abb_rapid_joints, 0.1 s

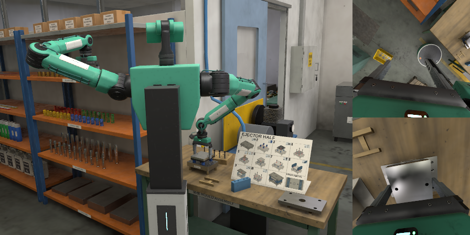R joints 80 33 -126 108 -114 55 -60, 448 -155 105, -1 0 -100, 56 83 -1, 110. L joints 42 123 -18 120 125 -100 16, 301 504 642, 0 0 -100, 0 -100 0, 110. Torso joints 867. Base. Camera -1424 -196 773, 97 11 -22, 10 -99 -4
T_ROB_R: MoveAbsJ [79.9,32.6,-125.9,107.8,-114.2,54.8,-59.9], vmax, fine, tool0;
T_ROB_R: g_MoveTo 110.0;
T_ROB_L: MoveAbsJ [41.5,122.6,-18.1,120.3,125.2,-99.8,16.5], vmax, fine, tool0;
T_ROB_L: g_MoveTo 110.0;
Set_torso [866.9];
Set_base [0.0,0.0,0.0];

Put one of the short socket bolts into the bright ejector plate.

T_ROB_R: MoveAbsJ [80.8,33.0,-125.6,108.9,-113.6,55.5,-59.9], vmax, fine, tool0;
Set_base [0.0,-0.1,0.0];
